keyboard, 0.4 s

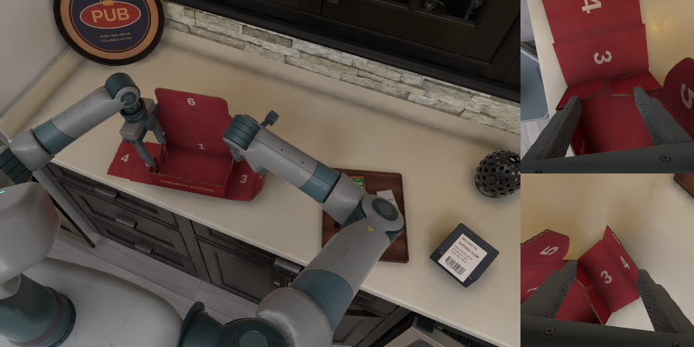R -23 1002 659, 8 93 36, 55 26 -80, 83. L -320 1067 729, 12 99 -4, 27 0 96, 74. Base. Camera 1151, 0 85 52, 100 1 0

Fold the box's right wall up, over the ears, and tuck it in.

R> d36 f6 s3 e8 j3
